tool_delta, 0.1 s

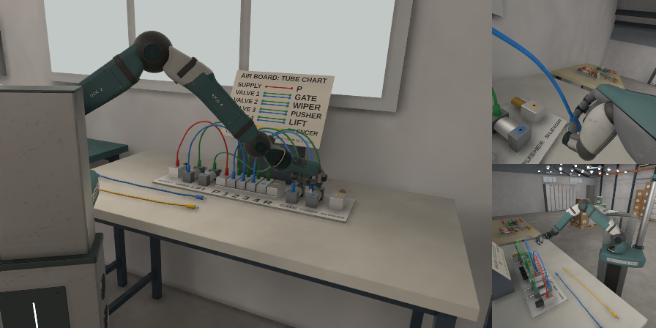R 216 386 1064, 33 84 43, 93 -20 -31, 1, tips 18 35 105, 18 57 108, 7 44 63. Base. Camera 502, 1 29 96, 100 -4 0

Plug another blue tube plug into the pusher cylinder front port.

R523472495495525517499t502515492i504483489m500501499 B500500500
